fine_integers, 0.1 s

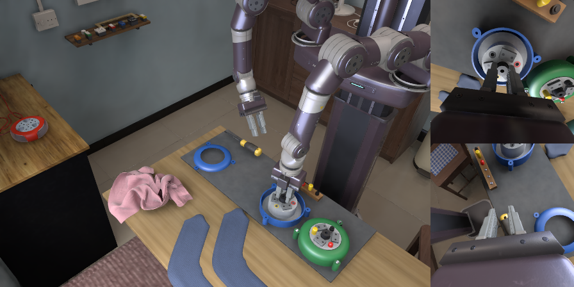R 323 -167 128, 16 59 -79, 97 -26 0, 27. L 457 73 80, 1 -1 -100, -21 98 -1, 23. Base. Camera 1125 474 976, -50 -55 -67, -74 67 0
32314,-16729,12839,-21009,-16084,-7167,2660,45729,7277,7954,-3228,31113,-147,2346,0,0,0

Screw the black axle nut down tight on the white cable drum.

32341,-16736,12833,-21014,-16089,-7162,2660,45752,7270,7783,4320,30981,-48,1755,9,-3,-1
